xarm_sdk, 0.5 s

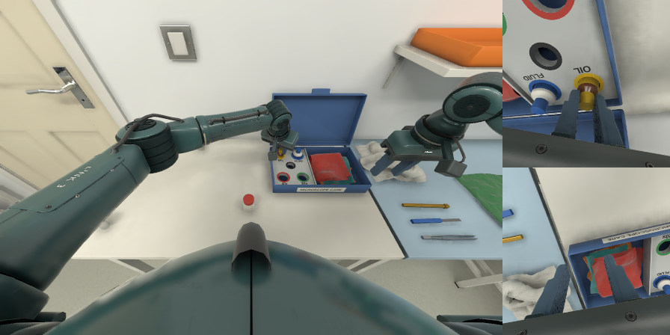R 394 -349 162, 14 1 -99, 0 100 1, 44. L 581 -111 66, 37 -22 -91, 50 86 0, 18. Base. Head 0 48. Camera 108 0 492, 67 0 -74, 0 -100 0
right.set_servo_cartesian([394.5, -348.6, 161.7, 179.2, 8.1, 180.0])
right.set_gripper_position(342)
left.set_servo_cartesian([581.4, -111.4, 66.2, -179.8, 25.2, 149.8])
left.set_gripper_position(138)
base.move(0.0, 0.0, 0.0)
head.move(0.0, 48.0)

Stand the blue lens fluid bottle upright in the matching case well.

left.set_servo_cartesian([581.4, -111.5, 66.2, -179.8, 25.2, 149.8])
left.set_gripper_position(246)
base.move(0.0, 0.1, 0.0)
head.move(-0.1, 47.9)
